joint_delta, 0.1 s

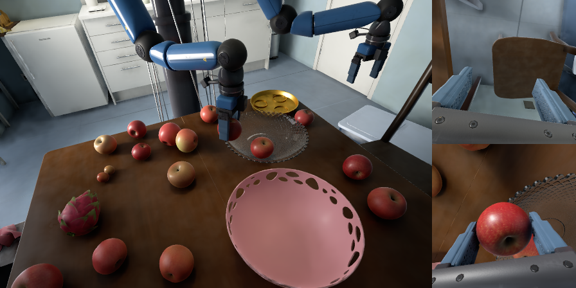R joints -36 22 79 -4 -102 -13, 484 56 113, 3 -7 -100, -74 67 -7, 76. L joints 52 27 76 0 -103 -52, 393 624 137, 0 0 -100, 0 100 0, 94. Torso joints 719. Base. Camera 1023 -126 544, -74 18 -65, 29 95 -6

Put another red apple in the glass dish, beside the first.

R450526425498534517495 B500500500
